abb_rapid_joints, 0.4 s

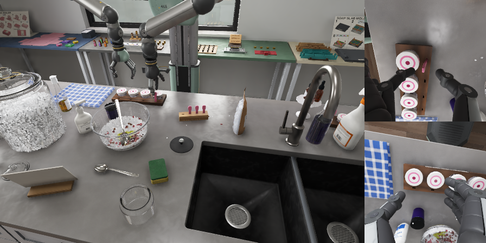R joints 101 52 -119 127 -70 -7 60, 398 -244 1057, 0 0 -100, -22 98 0, 78, tips 0 -50 145, 23 46 147, 0 46 147, -23 47 147. L joints 91 -1 -115 92 -66 0 3, 446 -52 1004, 1 1 -100, 100 1 1, 40, tips 0 30 145, 23 -102 129, 0 -28 146, -23 -98 133. Torso joints 925. Base. Camera 1437 333 1597, -77 -18 -62, -21 98 -3
T_ROB_R: MoveAbsJ [100.7,51.6,-118.7,127.4,-69.6,-7.1,60.0], vmax, fine, tool0;
T_ROB_R: g_MoveTo 78.2;
T_ROB_R: Set_thumb [0.0,-49.5,144.7];
T_ROB_R: Set_index [23.0,46.3,146.9];
T_ROB_R: Set_middle [0.0,46.4,146.6];
T_ROB_R: Set_ring [-23.0,46.5,146.9];
T_ROB_L: MoveAbsJ [91.3,-1.0,-115.0,91.6,-65.6,0.0,3.2], vmax, fine, tool0;
T_ROB_L: g_MoveTo 40.0;
T_ROB_L: Set_thumb [0.0,29.9,145.1];
T_ROB_L: Set_index [23.0,-102.3,129.1];
T_ROB_L: Set_middle [0.0,-27.8,146.4];
T_ROB_L: Set_ring [-23.0,-98.1,133.1];
Set_torso [925.1];
Set_base [0.0,0.0,0.0];

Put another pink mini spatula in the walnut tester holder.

T_ROB_R: MoveAbsJ [100.4,51.5,-118.8,127.2,-69.5,-7.2,60.0], vmax, fine, tool0;
T_ROB_R: g_MoveTo 78.4;
T_ROB_R: Set_thumb [0.0,-49.1,144.7];
T_ROB_R: Set_index [23.0,46.0,146.8];
T_ROB_R: Set_middle [0.0,46.8,146.6];
T_ROB_R: Set_ring [-23.0,46.2,146.7];
T_ROB_L: MoveAbsJ [95.2,9.3,-115.6,96.5,-65.6,1.7,1.9], vmax, fine, tool0;
T_ROB_L: g_MoveTo 40.2;
T_ROB_L: Set_thumb [0.0,30.1,145.0];
T_ROB_L: Set_index [23.0,-102.4,129.0];
T_ROB_L: Set_middle [0.0,-28.4,146.2];
T_ROB_L: Set_ring [-23.0,-104.7,127.4];
Set_torso [926.6];
Set_base [0.0,-0.1,0.0];
